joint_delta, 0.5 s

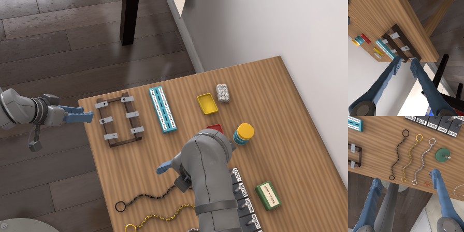R joints 93 55 -86 108 133 -117 94, 497 -272 237, 0 0 -100, 0 -100 0, 124. L joints 39 42 -67 133 42 -94 -54, 487 86 100, 67 -25 -70, -15 88 -45, 24. Camera 177 -327 1211, 41 19 -89, 69 -71 16

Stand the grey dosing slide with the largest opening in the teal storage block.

R500499499499501499500500 L511536331419161747184500
